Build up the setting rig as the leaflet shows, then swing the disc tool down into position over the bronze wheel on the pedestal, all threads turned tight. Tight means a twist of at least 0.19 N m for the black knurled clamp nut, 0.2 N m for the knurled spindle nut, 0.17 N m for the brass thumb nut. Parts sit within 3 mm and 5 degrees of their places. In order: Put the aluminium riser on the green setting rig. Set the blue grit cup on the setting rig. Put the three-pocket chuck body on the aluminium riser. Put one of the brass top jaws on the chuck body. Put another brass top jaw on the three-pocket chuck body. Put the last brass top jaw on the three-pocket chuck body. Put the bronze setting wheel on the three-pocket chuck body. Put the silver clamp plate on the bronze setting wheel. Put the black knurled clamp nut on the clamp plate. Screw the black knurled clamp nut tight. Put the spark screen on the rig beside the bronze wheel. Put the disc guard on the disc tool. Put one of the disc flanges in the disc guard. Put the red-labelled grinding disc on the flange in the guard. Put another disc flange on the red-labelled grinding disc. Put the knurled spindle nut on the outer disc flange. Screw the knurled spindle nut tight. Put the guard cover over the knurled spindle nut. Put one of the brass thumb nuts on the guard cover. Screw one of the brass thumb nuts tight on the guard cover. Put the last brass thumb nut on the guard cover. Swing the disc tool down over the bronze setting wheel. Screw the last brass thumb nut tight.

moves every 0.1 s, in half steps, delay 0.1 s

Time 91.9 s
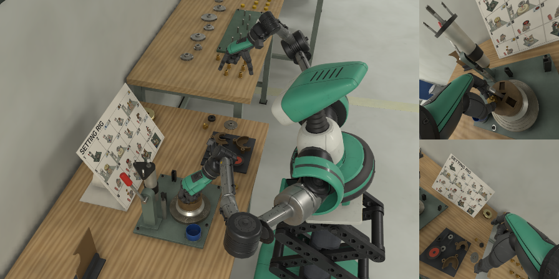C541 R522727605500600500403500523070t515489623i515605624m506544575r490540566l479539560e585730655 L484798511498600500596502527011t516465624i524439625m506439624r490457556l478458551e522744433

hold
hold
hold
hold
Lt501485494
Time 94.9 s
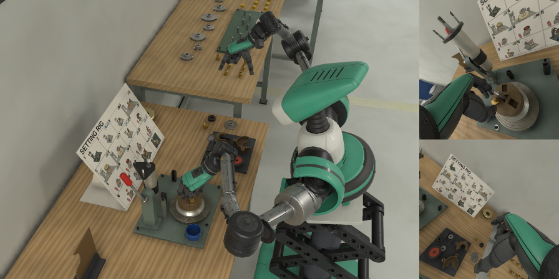C541 R522727605500600500403500523070t515489623i515605624m506544575r490540566l479539560e585730655 L484792511498600501596502527023t515472624i524434625m506434625r490459564l479461558e522742433

hold
Lr500501501l500499501
hold
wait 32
L506478467514496501500
L506456434530492504500
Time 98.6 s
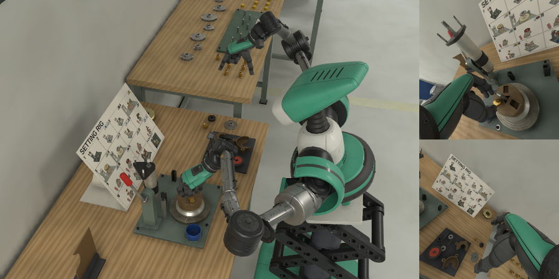C541 R522727605500600500403500523070t515489623i515605624m506544575r490540566l479539560e585730655 L484791511498600501596502527023t515472624i524434625m506433625r490460566l478461560e522742433

L482442404542490506500
L450446395547490506500
L415452403545490507500
L393462421541490507500
L378470438533492506500
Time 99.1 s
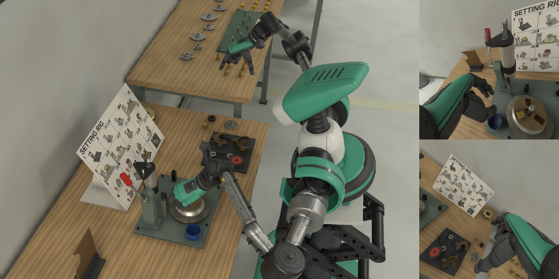C541 R522727605500600500403500523070t515489623i515605624m506544575r490540566l479539560e585730655 L473777489491593536594495535023t515472624i524434625m506433625r490460566l478461560e550751413

L369474448529492507500
L365478457526492506500
L363482465525494507500e445482524
L361488473525494507500e435476535
L361490478522494506500
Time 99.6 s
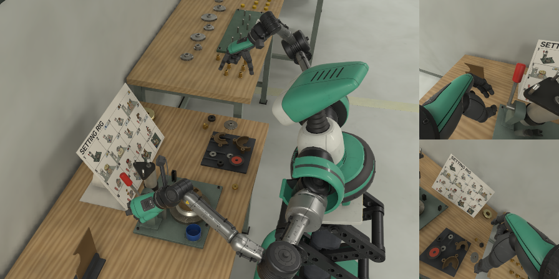C541 R522727605500600500403500523070t515489623i515605624m506544575r490540566l479539560e585730655 L443772479486582555592490538023t515472624i524434625m506433625r490460566l478461560e543749416

L359496483522492506500
L360498488520494507500
L367504493519494505500
L379510498517494506500
L402522501514494504500
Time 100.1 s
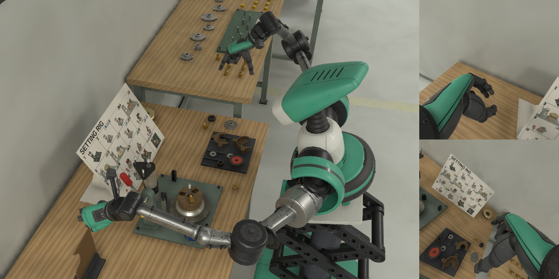C541 R522727605500600500403500523070t515489623i515605624m506544575r490540566l479539560e585730655 L405770473480568570591486540024t515472624i524434625m506433625r490460566l478461560e519747436

L426528503509496504500
L460522507
L485510506501498502500
hold
L500500504
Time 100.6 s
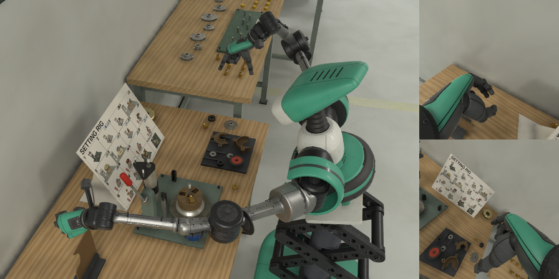C541 R522727605500600500403500523070t515489623i515605624m506544575r490540566l479539560e585730655 L392775473477564574590486541024t515472624i524434625m506433625r490460566l478461560e511750449

hold
hold
hold
hold
hold
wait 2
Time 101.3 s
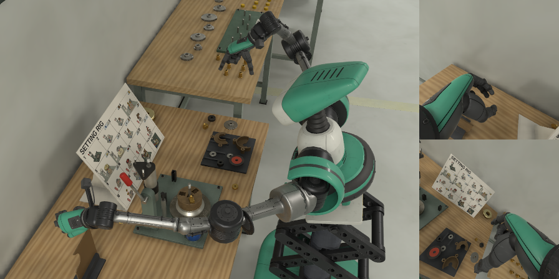C541 R522727605500600500403500523070t515489623i515605624m506544575r490540566l479539560e585730655 L392775474476564573590486541024t515472624i524434625m506433625r490460566l478461560e511750449

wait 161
Ri501500500
Ri502500500m500500503
Rt500499500i504501500m499505522
Ri507501500m499528543
Ri507501500m500552544
Rm501552526
Rm502537507
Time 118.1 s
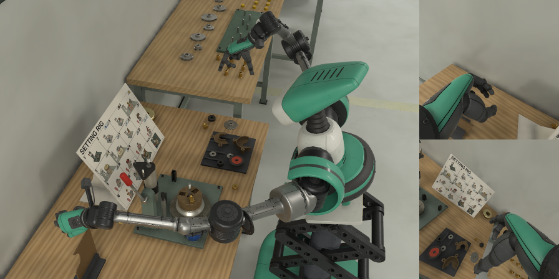C541 R522727605500600500403500523084t515488623i522606624m505568618r490540566l479539560e585730655 L392775474476564573590486541024t515472624i524434625m506433625r490460566l478461560e511750449

Rm501517500
hold
hold
hold
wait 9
R489528513500508500500t500510501i500490501m500494500
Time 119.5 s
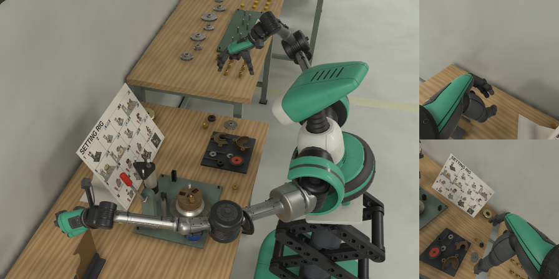C541 R522727605500600500403500523096t515488623i524606624m506606625r490540566l479539560e585730655 L392775474476564573590486541024t515472624i524434625m506433625r490460566l478461560e511750449

R476558530500518500500t500516501i500484501m500488500
R465590540500522500500t500515501i500485501m500487500
R461608545500522500500t500513500i500487500m500487500
R461620545500522500500t500513500i500487500m500488500
R461620545500520500500t500514500i500488500m500488500e529540514
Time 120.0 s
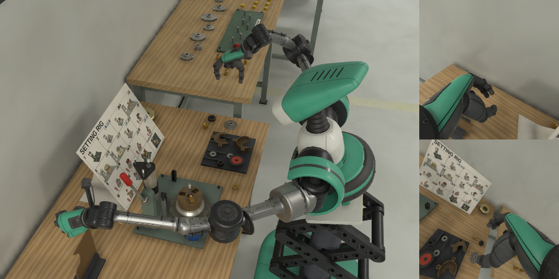C541 R515746614500600500407500538066t515507624i524586625m506590625r490540566l479539560e589740659 L392775474476564573590486541024t515472624i524434625m506433625r490460566l478461560e511750449

R463620544500520500500t500513500i500488500m500488500
R463620544500520500500t500510500i500490500m500488500
R462624542501520502500t500503500i500495500m500489500
R460622543501518502500t500502500i500497500m500495500
R462622542501518502500t500499500i500501500m500499500
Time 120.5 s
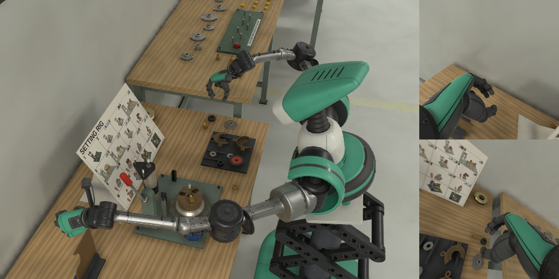C541 R505777625501600501415500553034t515522624i524571625m506571625r490540566l479539560e593749661 L392775474476564573590486541024t515472624i524434625m506433625r490460566l478461560e511750449

R462620542500520500500t501508498i500495499m500497499r500500499l500500499e488524500
R464614539500520500500t500501500i500499500m500498500r500501500l501500500
R468604537501518502500t500506499i500497499m500497499
R475588528501516502500t501515497i499493499m500493498r500501498l500501498
R482570522501512502500t500501500i500500501m500499500r500499500l500501500
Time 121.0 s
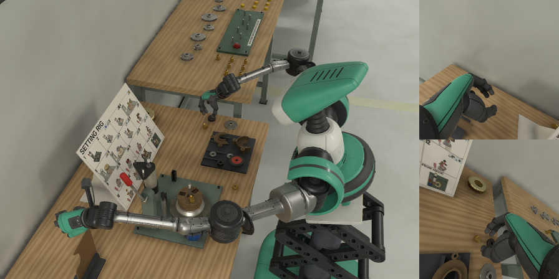C541 R497804634502600501424501565028t515525624i524568625m506569625r490540566l479539560e590754660 L392775474476564573590486541024t515472624i524434625m506433625r490460566l478461560e511750449

R488538511t500495501i500503501m500503501r500499501
R496514505l500500501
hold
hold
R500498500500502500500
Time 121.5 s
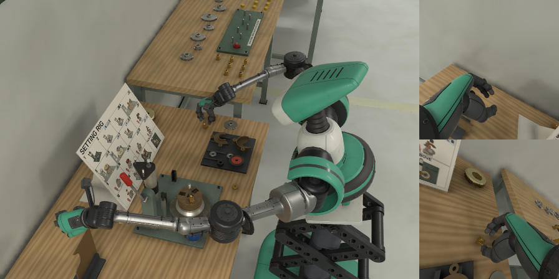C541 R495813637501600501427500568029t515525624i523569625m506569625r490540566l479540559e588757660 L392775474476564573590486541024t515472624i524434625m506433625r490460566l478461560e511750449

hold
hold
R500516500498500501500
R498530501
R500536500
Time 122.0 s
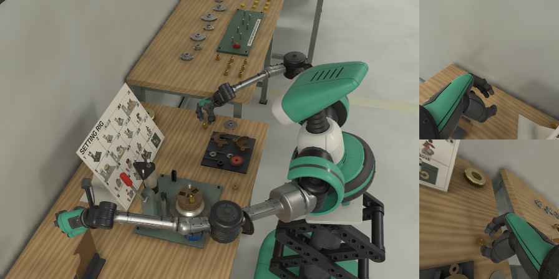C541 R495814637501600501428500569029t515525624i523569625m506570625r490540566l479539559e588757660 L392775474476564573590486541024t515472624i524434625m506433625r490460566l478461560e511750449

R500526500
R500514500501502502500
hold
R500500500500500500500
R502500499t500502500i500497500m500498500
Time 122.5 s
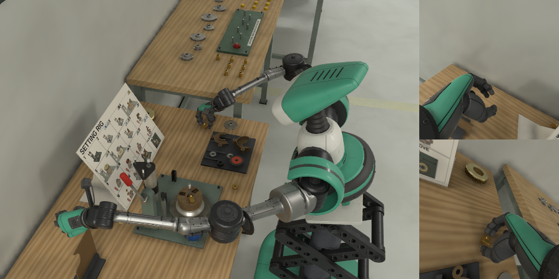C541 R495820637500600501428500570029t515525624i523569625m506570625r490540566l479539559e587759660 L392775474476564573590486541024t515472624i524434625m506433625r490460566l478461560e511750449

Rt500508500i500492500m500492500
Rt500511500i500488500m500489500
Rt500505500i500497500m500495500
Rt500505499i500497499m500498499r500501499
Rt501511496i499495498m500497498r500500497l500500498
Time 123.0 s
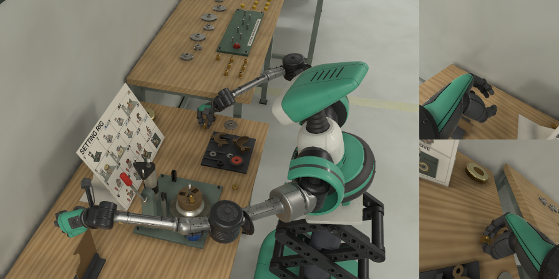C541 R495820637501600500428500569014t515532624i524561626m506562625r490540566l479539559e587759660 L392775474476564573590486541024t515472624i524434625m506433625r490460566l478461560e511750449

Rt502518494i499491497m499493497l501500497
Rm499492497r500500497
Ri498490496m499491496r500500497l501501498
Rt501516494r500500497l500500498
R500498500i498490497r500500497l500500498
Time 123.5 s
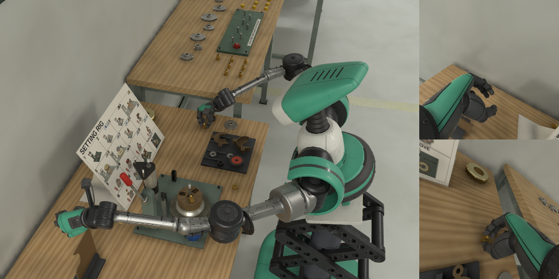C541 R495820637501600500428500569011t515535624i523560625m506561624r490540562l479540556e587759660 L392775474476564573590486541024t515472624i524434625m506433625r490460566l478461560e511750449

R500490500m500492497r500500497l500500498
R500482500
R500472500r500501498l500501498
R500470500e500488500
R500478500e500488500
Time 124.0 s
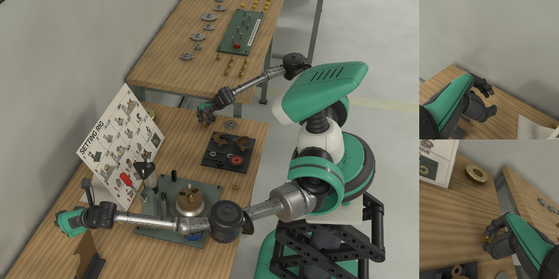C541 R495816637501600500428500569011t515535623i523560625m506561625r491540558l479541553e588758660 L392775474476564573590486541024t515472624i524434625m506433625r490460566l478461560e511750449

Rr499501498l500501498
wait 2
Rr500502499
R502498499
R499496494500496500500
R483482475500480500500
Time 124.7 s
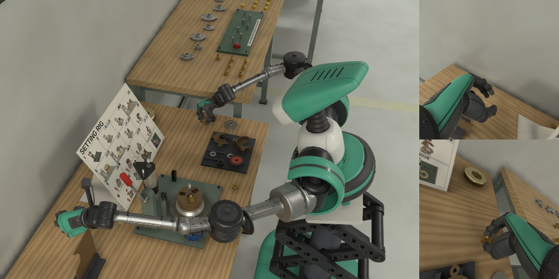C541 R495815637501600500428500569011t515535623i523560625m506561625r490543556l478542551e588757660 L392775474476564573590486541024t515472624i524434625m506433625r490460566l478461560e511750449

R466468448500458500500
R453460421501444502500
R450464404501440502500
R451466394498440501500e446488482
R455468392498442501500e441486478
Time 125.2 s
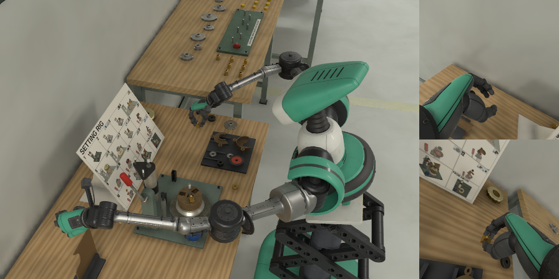C541 R486808623501600501409500541011t515535623i523560625m506561625r490543556l478542551e581756658 L392775474476564573590486541024t515472624i524434625m506433625r490460566l478461560e511750449

R458468390500444500500e440488475
R464472387500444500500e440494472
R467472385498444501500e439494466
R473474384498446501500e440494463
R478474384499448503500e440494458
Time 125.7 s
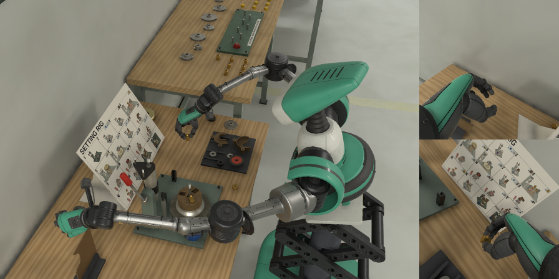C541 R475800592501600501401501487011t515535623i523560625m506561625r490543556l478542551e562753649 L392775474476564573590486541024t515472624i524434625m506433625r490460566l478461560e511750449

R482476384499448503500e438496452
R487476383498448501500e441496449
R493478382500448500500
R496480380500446500500
R499480381498446501500
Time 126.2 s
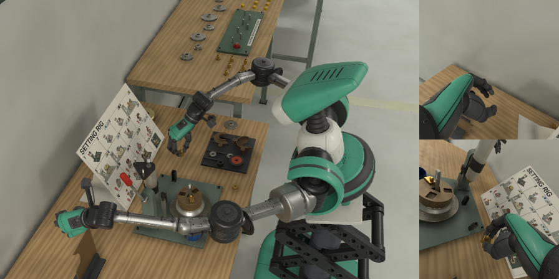C541 R471795565500600502415501448011t515535623i523560625m506561625r490543556l478542551e550752638 L392775474476564573590486541024t515472624i524434625m506433625r490460566l478461560e511750449

R503484381498446501500
R509488382498446501500e453502421
R515494385500444500500
R518500393498446501500
R518516414498454501500
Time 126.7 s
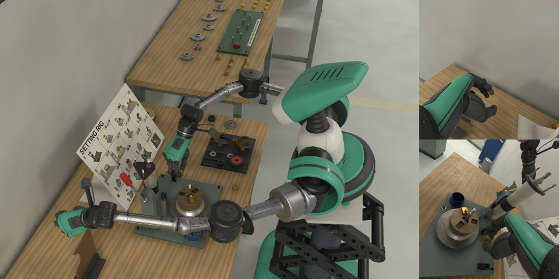C541 R472792532500600502453502412011t515535623i523560625m506561625r490543556l478542551e535754614 L392775474476564573590486541024t515472624i524434625m506433625r490460566l478461560e511750449

R513526438499468503500
R507520468501482502500
R503506489500494500500
hold
hold
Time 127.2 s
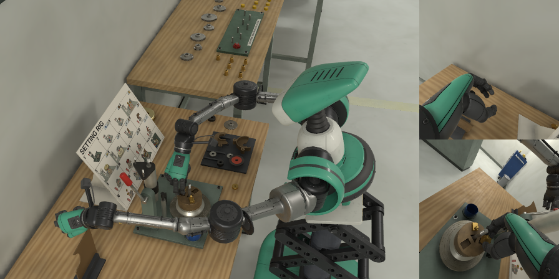C541 R474796521499600502472502404011t515535623i523560625m506561625r490543556l478542551e533757607 L392775474476564573590486541024t515472624i524434625m506433625r490460566l478461560e511750449

R501500502
R499502503490502499500
R499506505474504492500
R498510508471506489500
R499512505
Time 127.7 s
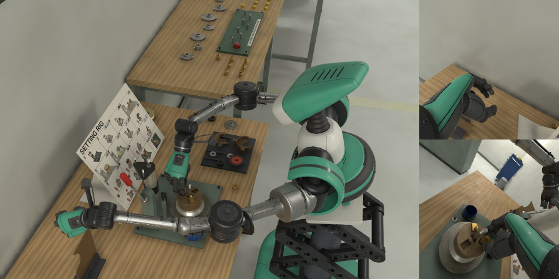C541 R474796521502600494470495405011t515535623i523560625m506561625r490543556l478542551e534760609 L392775473476564573590486541024t515472624i524434625m506433625r490460566l478461560e511750449

R500508500
R500504500
R498502504503500501500
R497502506504500502500
R501502502511498507500e497480499
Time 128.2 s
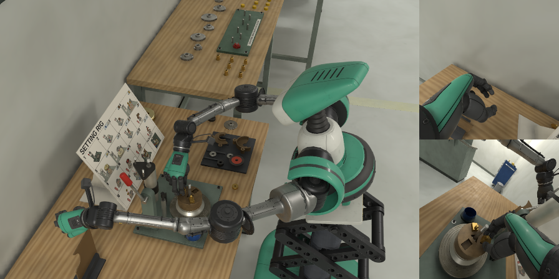C541 R474799522504599488468490406011t515535623i523560625m506561625r490543556l478542551e535764611 L392775474476564573590486541024t515472624i524434625m506433625r490460566l478461560e511750449

R505502493524498514500
R506502490524500514500
R505502493514500508500
hold
hold
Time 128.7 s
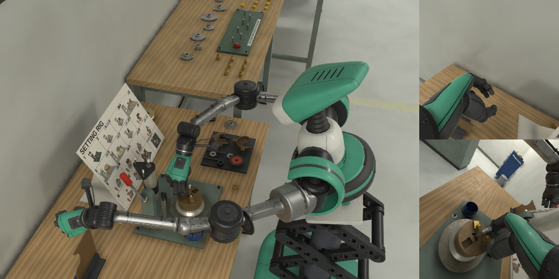C541 R474799521496600501470500405011t515535623i523560625m506561625r490543556l478542551e534758609 L392775473476564573590486541024t515472624i524434625m506433625r490460566l478461560e511750449

hold
hold
hold
R502498499
hold
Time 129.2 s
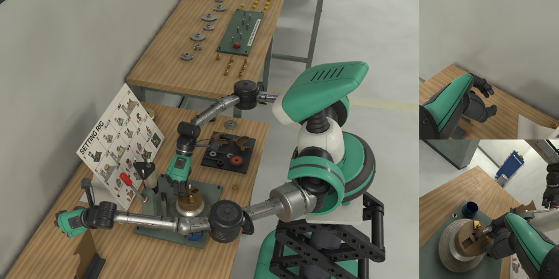C541 R474799521496600501470500405011t515535623i523560625m506561625r490543556l478542551e534758609 L392775474476564573590486541024t515472624i524434625m506433625r490460566l478461560e511750449

hold
R502500499
R502502499t502512496i499492497m499493497
R502504499t501504499i500497499m500498499
Rt500499500i500501500m500501500
Rt500499500i500502500m500502500
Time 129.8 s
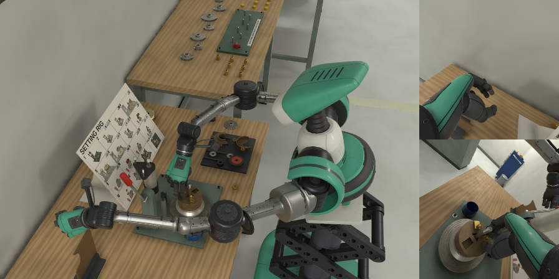C541 R474800521496600501470500405011t514534624i523560625m506561625r490543556l478542551e534759609 L392775474476564573590486541024t515472624i524434625m506433625r490460566l478461560e511750449

R502498499t500499500i500502500m500502500
Rt500498500i500503500m500502500
Rt500497500i500503500m500502500
hold
Ri500502500m500501500r500499501l500499501
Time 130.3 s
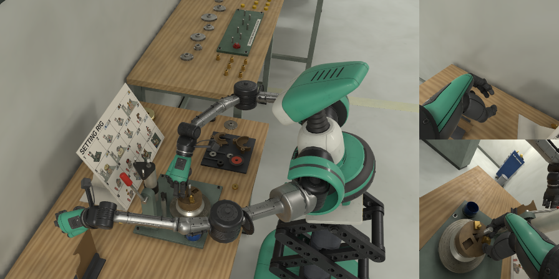C541 R474800521496600501470500405019t514530624i523564625m506564625r490543556l478542551e534759609 L392775474476564573590486541024t515472624i524434625m506433625r490460566l478461560e511750449

Rt501499500m500501500r500499502
R500498500t501499500r500498506l501498505
R500488500t501498500i500501500m500501500r500499505l501499504
R500476500l501498504
R500462500t500499501r500498503l500499504
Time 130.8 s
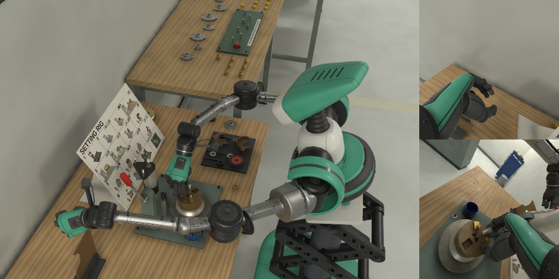C541 R474797521496600501470500405023t515528624i524566625m506566625r490541561l479539555e533758609 L392775474476564573590486541024t515472624i524434625m506433625r490460566l478461560e511750449

R503458501r500498503l500500504
R502468499r500499503
hold
R500498500r500501501
Rr500501501
hold
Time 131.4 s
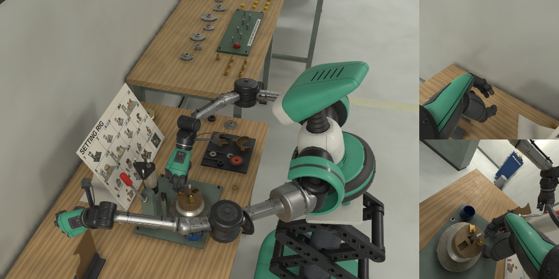C541 R474792521496600501470500405023t515527625i524566625m506566625r490540566l478539559e533755608 L392775474476564573590486541024t515472624i524434625m506433625r490460566l478461560e511750449

hold
Li500499500
Lt500504501i499494501m500504497
Lt500516503i498481503m499516486
Lt500529502i494469501m499521469
Lt501532499i495470498m500519460
Lt500524496i494480495m501508468
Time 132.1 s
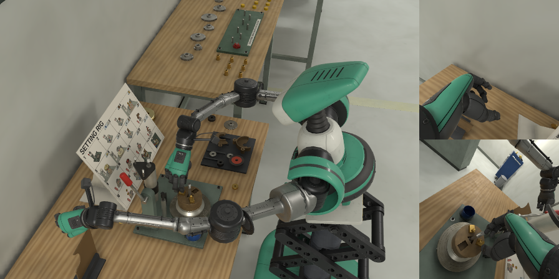C541 R474792521496600501470500405023t515527625i524566625m506566625r490540566l478539559e533755608 L392775474476564573590486541054t515499626i519404627m505455594r490460566l478461560e511750449

Li496491497m501500482
Lt500506498m501499492
Lm500500496
hold
Lm500500499
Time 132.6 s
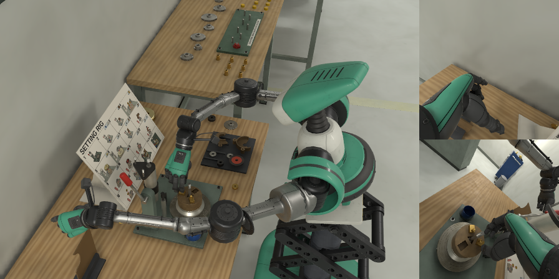C541 R474792521496600501470500405023t515527625i524566625m506566625r490540566l478539559e533755608 L392775474476564573590486541071t515512623i515395624m506457574r490460566l478461560e511750449

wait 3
R502464503t500496500i500504500m500504501 L526490476494498497500t500491501i500504501
R506428510500502500500t500493500i500507500m500507501e501460506 L552480450487498494500t500485502i500509502e545476426
R518404540500510500500 L577470424482496492500t500484501i500511501
R533412573502516499500m500504500 L587470418480496489500t500486500i500513500
R541426605502520499500 L589468417479496487500t500488500i500511500
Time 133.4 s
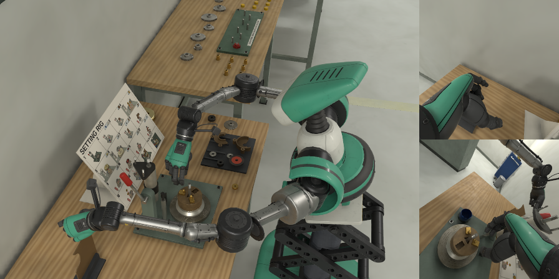C541 R476780524496600501467500405035t515522625i524572625m506572626r490540566l478539559e534749611 L401772465477570568589486544054t515499625i515404626m506456574r490460566l478461560e518746437

R544442618501520497500e554478598 L587468418479496487500t500487500i500512500
R545454624501522497500e564484600 L588468416479496487500t500486500i500512500
R548458625501520497500e572488595 L588468413477496488500t500489500i500512500
R550464624501520497500e577496587 L590468412477496488500t500491500i500512500
R549466626501520497500e582498580 L588468413477496488500t500501500i500503500
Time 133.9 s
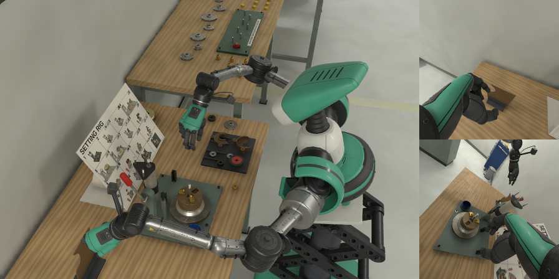C541 R488764555497600501450499414037t515521625i524573625m506573626r490540566l478539559e552744639 L425764441483584551585486551022t515478624i515425626m506456574r490460566l478461560e538745419

R547472627501520497500e587500572 L588468416479496487500t501493498i501509498m500500498r500500498l501500499
R547474627501520497500 L588468416479496487500t500498500i500504500m499500500r500499500l501500500
R545478619501520497500 L587468414479496487500t500496499i500505499m500500499
R543482609500518496500 L588470413476496486500t500491498i501510498m500500498r500499498l500500498
R535490590500516496500 L588470413476496486500t499500500i500501500m500500501r500500501l500501500
